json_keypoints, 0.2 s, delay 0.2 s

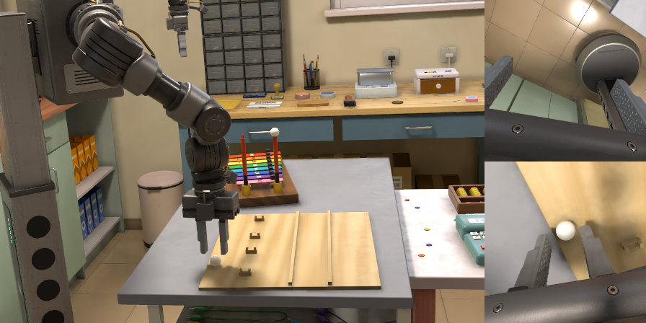R 153 -622 849, -1 0 -100, 72 -69 0, 34. L 497 308 1156, 0 0 -100, -34 -94 0, 110. Base. Camera -386 -1871 1413, 43 86 -27, 89 -46 -7
{"right": {"points": [153.2, -621.4, 968.6, 133.1, -603.1, 848.7, 172.1, -640.3, 848.6]}, "left": {"points": [497.1, 308.0, 1275.7, 475.2, 247.0, 1155.6, 519.2, 369.3, 1155.8]}, "base": [0.0, 0.0, 0.000]}

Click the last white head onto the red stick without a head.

{"right": {"points": [152.1, -621.6, 943.2, 133.1, -603.4, 823.1, 172.1, -640.7, 823.4]}, "left": {"points": [497.6, 307.7, 1275.6, 475.6, 246.6, 1155.5, 519.6, 369.0, 1155.7]}, "base": [-0.1, 0.0, 0.000]}
